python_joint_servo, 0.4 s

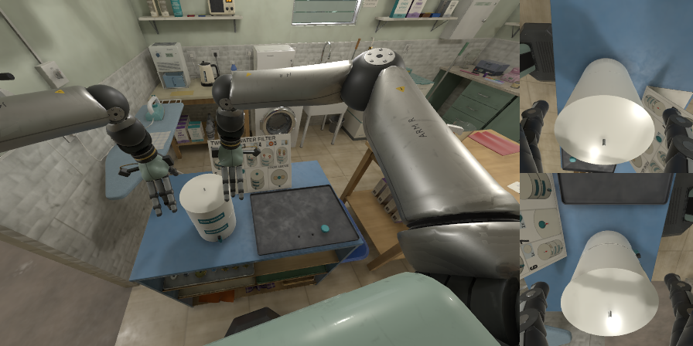R joints 109 16 -109 87 -71 20 -15, 570 -35 1155, 1 12 -99, -100 5 0, 126, tips 0 -76 145, 23 103 129, 0 74 147, -23 103 129. L joints 110 32 -112 91 -73 20 -34, 579 166 1151, -1 -12 -99, 100 -6 0, 126, tips 0 75 145, 23 -103 129, 0 -74 147, -23 -103 129. Torso joints 892. Base. Head -16 46. Camera 134 -21 1619, 67 -19 -72, -27 -96 0
right.servo_j([1.902, 0.286, -1.896, 1.525, -1.231, 0.353, -0.259])
right.gripper.move(0.126)
right.move_thumb(0.000, -0.076, 0.145)
right.move_index(0.023, 0.103, 0.129)
right.move_middle(0.000, 0.074, 0.147)
right.move_ring(-0.023, 0.103, 0.129)
left.servo_j([1.918, 0.557, -1.947, 1.586, -1.276, 0.356, -0.592])
left.gripper.move(0.126)
left.move_thumb(0.000, 0.075, 0.145)
left.move_index(0.023, -0.103, 0.129)
left.move_middle(0.000, -0.074, 0.147)
left.move_ring(-0.023, -0.103, 0.129)
torso.move(0.892)
base.move(0.000, 0.000, 0.000)
head.move(-0.276, 0.803)

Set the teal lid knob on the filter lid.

right.servo_j([1.902, 0.302, -1.903, 1.544, -1.229, 0.350, -0.280])
right.move_thumb(0.000, -0.073, 0.145)
right.move_index(0.023, 0.102, 0.130)
right.move_middle(0.000, 0.072, 0.147)
right.move_ring(-0.023, 0.102, 0.130)
left.servo_j([1.943, 0.566, -1.967, 1.611, -1.267, 0.366, -0.580])
left.move_index(0.023, -0.102, 0.129)
left.move_ring(-0.023, -0.102, 0.129)
